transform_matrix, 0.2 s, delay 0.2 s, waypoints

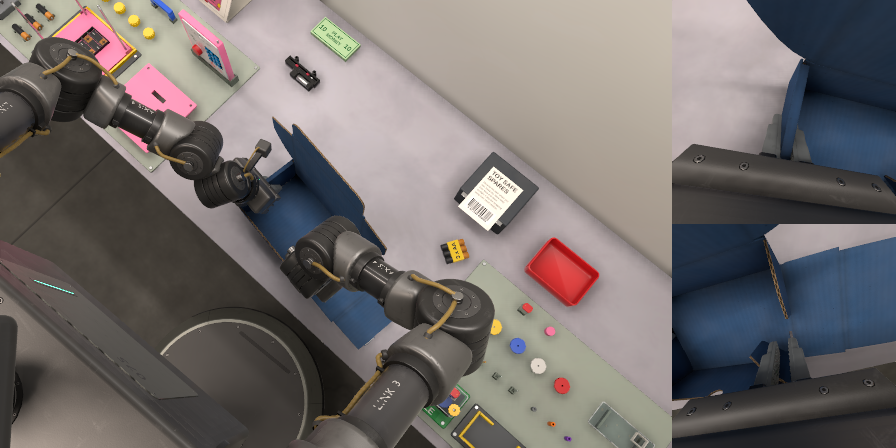R 386 -63 50, 14 7 -99, -20 -97 -10, 14. L 476 132 25, 44 -9 -90, -21 -98 0, 9. Base. Camera 244 -231 1222, 20 17 -97, 62 -79 -1
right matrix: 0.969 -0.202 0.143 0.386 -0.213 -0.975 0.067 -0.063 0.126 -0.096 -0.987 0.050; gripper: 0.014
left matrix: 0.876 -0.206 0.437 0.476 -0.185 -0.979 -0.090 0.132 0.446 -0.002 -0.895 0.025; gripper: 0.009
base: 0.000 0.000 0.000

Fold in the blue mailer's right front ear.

right matrix: 0.975 -0.207 0.078 0.364 -0.210 -0.977 0.038 -0.022 0.068 -0.054 -0.996 0.056
left matrix: 0.857 -0.199 0.474 0.478 -0.176 -0.980 -0.093 0.132 0.483 -0.004 -0.875 0.018; gripper: 0.004
base: 0.000 0.000 -0.001
